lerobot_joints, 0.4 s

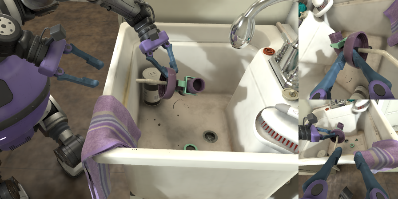R joints 95 -4 -88 107 -137 64 -80, 384 227 401, 50 67 -55, 53 -74 -41, 36. L joints 121 -12 122 131 128 78 37, 437 458 313, 76 -1 -65, -17 -97 -18, 9. Torso joints 65. Camera 816 14 780, -51 48 -71, 68 74 1
{"right_j1.pos": 95.2, "right_j2.pos": -3.9, "right_j3.pos": -87.7, "right_j4.pos": 107.3, "right_j5.pos": -136.7, "right_j6.pos": 64.1, "right_j7.pos": -79.6, "right_grip.pos": 36, "left_j1.pos": 121.0, "left_j2.pos": -12.0, "left_j3.pos": 122.1, "left_j4.pos": 131.3, "left_j5.pos": 127.8, "left_j6.pos": 77.6, "left_j7.pos": 36.8, "left_grip.pos": 9, "t1.pos": 64.9}

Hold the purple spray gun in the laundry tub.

{"right_j1.pos": 96.0, "right_j2.pos": -10.1, "right_j3.pos": -88.3, "right_j4.pos": 100.8, "right_j5.pos": -140.1, "right_j6.pos": 62.3, "right_j7.pos": -80.2, "right_grip.pos": 36, "left_j1.pos": 131.4, "left_j2.pos": -16.7, "left_j3.pos": 124.6, "left_j4.pos": 137.5, "left_j5.pos": 124.7, "left_j6.pos": 79.8, "left_j7.pos": 49.2, "left_grip.pos": 0, "t1.pos": 65.0}
